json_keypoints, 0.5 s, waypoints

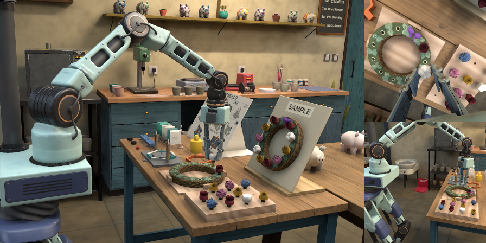R 601 119 133, 0 0 -100, 62 -78 0, 33. Base. Camera -99 -1051 551, 43 88 -21, 90 -43 3
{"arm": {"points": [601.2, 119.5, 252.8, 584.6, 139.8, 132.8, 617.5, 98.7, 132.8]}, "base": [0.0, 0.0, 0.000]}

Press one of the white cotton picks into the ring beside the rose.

{"arm": {"points": [600.7, 120.5, 225.5, 585.4, 139.2, 105.4, 615.8, 101.2, 105.5]}}
